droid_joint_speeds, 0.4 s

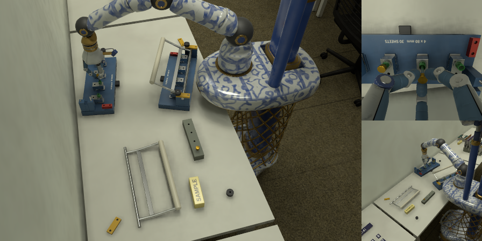R joints 11 55 -4 65 4 60 -66, 638 -134 116, 0 0 -100, 63 78 0, 10, tips 0 -11 146, 12 7 146, -12 7 146. Torso joints 574. Base. Camera 549 1009 1158, -15 -60 -78, -97 24 0

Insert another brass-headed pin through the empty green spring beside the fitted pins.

[0.00, 0.05, 0.01, 0.02, 0.00, -0.08, 0.00, 1.00, 0.000, 0.000, 0.000, 0.000, 0.000, 0.000, 0.000, 0.000, 0.000, 0.000, 0.000, 0.000, 0.000]
